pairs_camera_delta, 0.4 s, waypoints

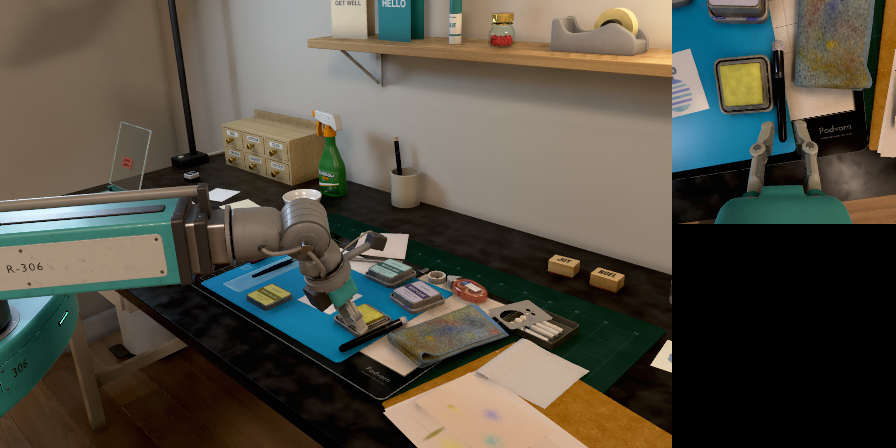R 28 152 970, 37 74 56, 57 29 -77, 21. Camera 570, -5 -92 -38

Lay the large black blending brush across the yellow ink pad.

position x=-5 y=+3 z=+1 rotation rx=-0.8 ry=-0.1 rz=+1.5
